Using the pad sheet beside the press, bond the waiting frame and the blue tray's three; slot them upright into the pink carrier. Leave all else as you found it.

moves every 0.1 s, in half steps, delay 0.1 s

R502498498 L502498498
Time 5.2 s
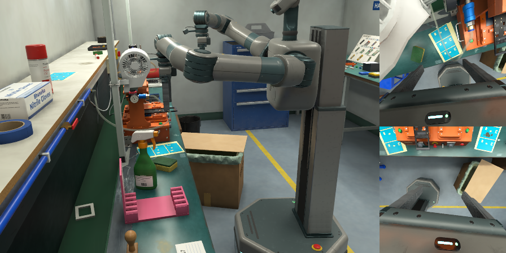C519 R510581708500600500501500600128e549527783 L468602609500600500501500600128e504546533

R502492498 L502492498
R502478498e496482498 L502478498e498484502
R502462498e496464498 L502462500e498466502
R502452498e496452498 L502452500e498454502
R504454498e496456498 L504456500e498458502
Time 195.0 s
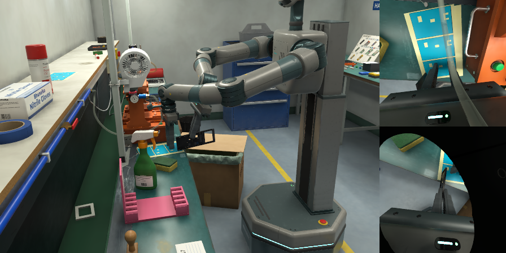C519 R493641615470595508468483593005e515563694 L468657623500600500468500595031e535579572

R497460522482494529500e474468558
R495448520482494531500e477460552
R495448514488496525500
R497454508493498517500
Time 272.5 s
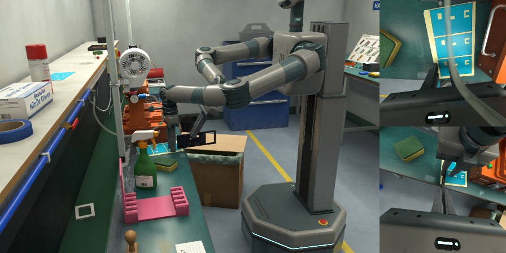C519 R494640614450586499476487596005e514563697 L470657614500600498469501595033e538579566

hold
hold
hold
hold
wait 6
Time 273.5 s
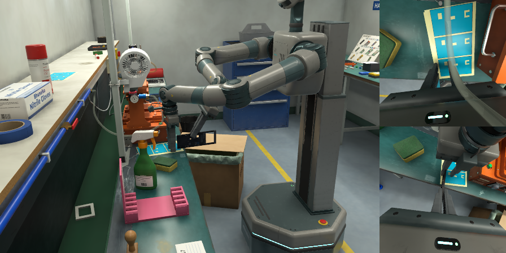C519 R494640614450586499476487596005e514563697 L470657614500600498469502595033e538579566

hold
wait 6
R500500502498500500500
R496506504492502501500
R494512506486502499500
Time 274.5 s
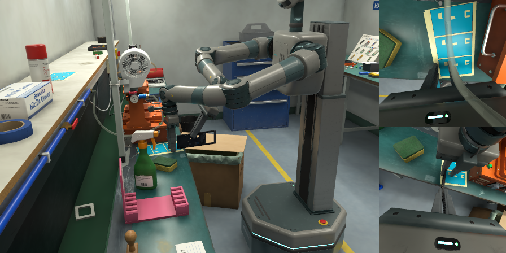C519 R494640614450586499476487596005e514563697 L470657614500600498469501595033e538579566

R494514506486502499500
R496514506
R496510504
R496506506
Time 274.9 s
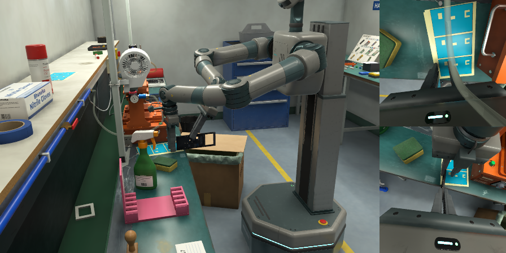C519 R493642615450586494477493597005e513565701 L470657614500600498469502595032e538579566

R497502508502500500500
R497498508506500502500
R499498508510500501500
R498498506512500503500
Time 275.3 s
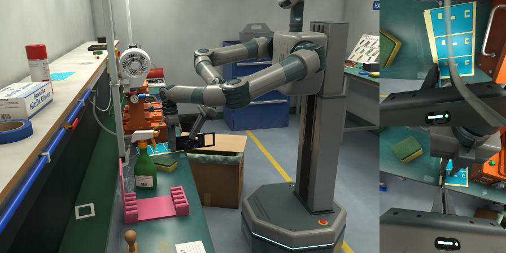C519 R493643616450586495477492597005e512566701 L470657614500600498469502595032e538579566

R497500508510500503500
R497500510510500501500
R497498510508500501500
R497498510508500501500
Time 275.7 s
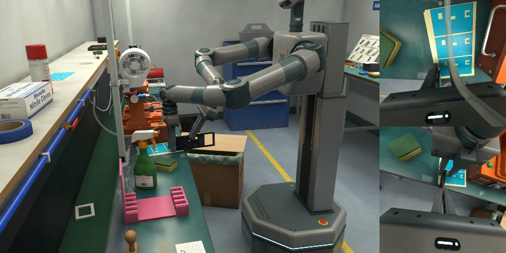C519 R492643617449586499476487596005e513565699 L470657614500600499469501595033e538579566

R499494508508502501500
R498490506
R498488506
R498488506504502502500
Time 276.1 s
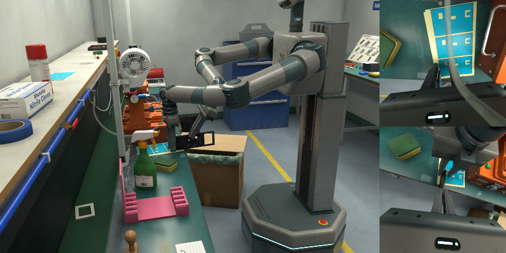C519 R492642617448586501475484596005e514564698 L470657614500600499469501595033e538579566

R498488506
R498488506
hold
hold
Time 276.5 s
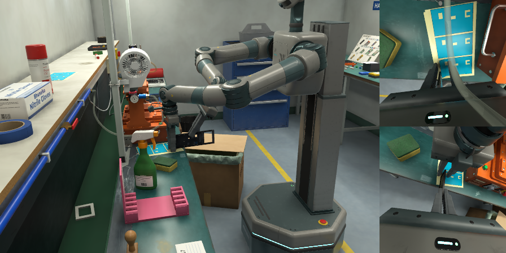C519 R492640618448585502476482595005e514563698 L470657614500600498469502595032e538579566

R500496502
hold
R500498502
hold
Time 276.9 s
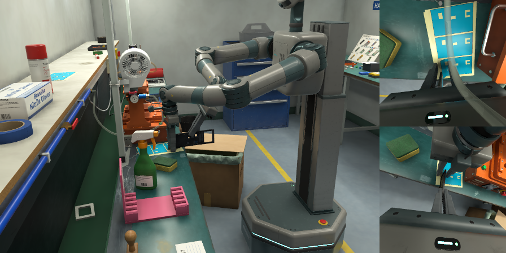C519 R492640618448585503476482595005e514563697 L470657614500600498469502595032e538579566

hold
hold
hold
hold
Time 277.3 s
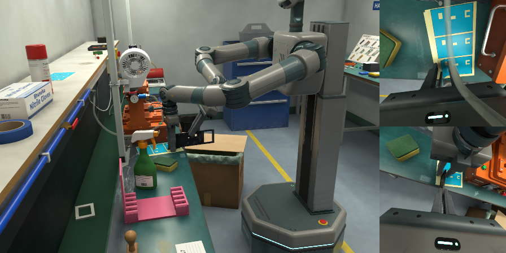C519 R492640618448585503476482595005e514563697 L470657614500600498469502595033e538579566

hold
hold
hold
hold
hold
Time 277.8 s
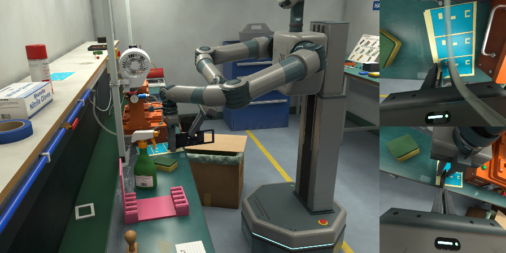C519 R492640618448585503476482595005e514563697 L470657614500600498469502595033e538579566

hold
hold
hold
hold
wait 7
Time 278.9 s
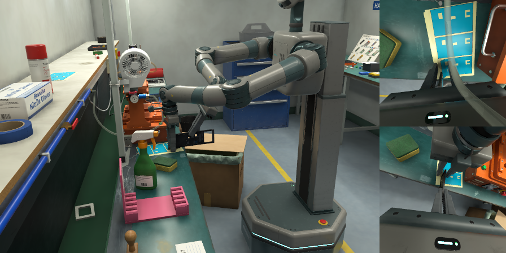C519 R492640618448585503476482595005e514563697 L470657614500600498469501595033e538579566

hold
hold
hold
hold
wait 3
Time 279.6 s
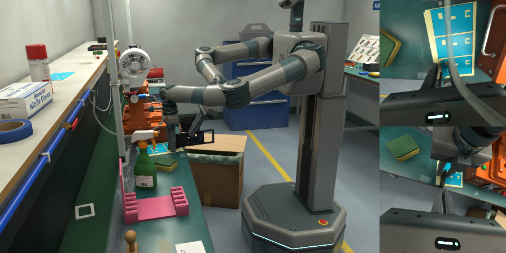C519 R492640618448585503476482595005e514563697 L470657614500600498469502595033e538579566

hold
hold
hold
hold
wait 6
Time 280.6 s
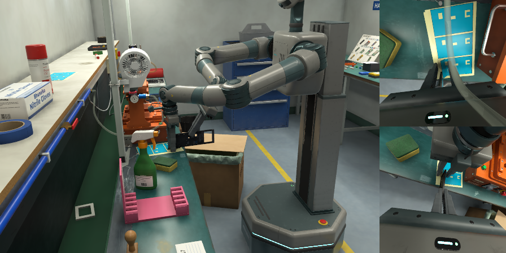C519 R492640618448585503476482595005e514563697 L470657614500600498469502595033e538579566

hold
hold
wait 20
R498498504498502500500
R497496508496504498500
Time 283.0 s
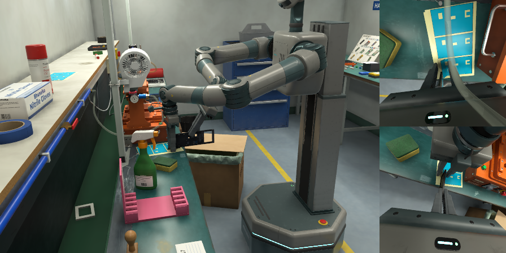C519 R492640618448585503476482595005e514563697 L470657614500600498469502595033e538579566

R497494510494504498500
R497494512494502498500e491492521
R497496512494500498500
R497500512494500498500
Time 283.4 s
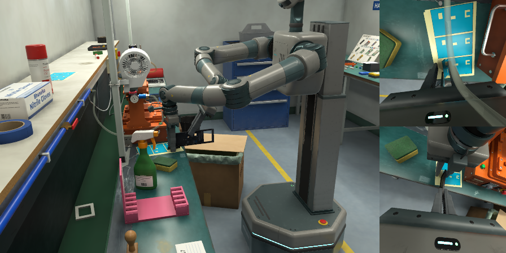C519 R492639619448586502478485596005e513563700 L470657614500600498469502595033e538579566

R499506510
R500512506
R502516502
R500516502
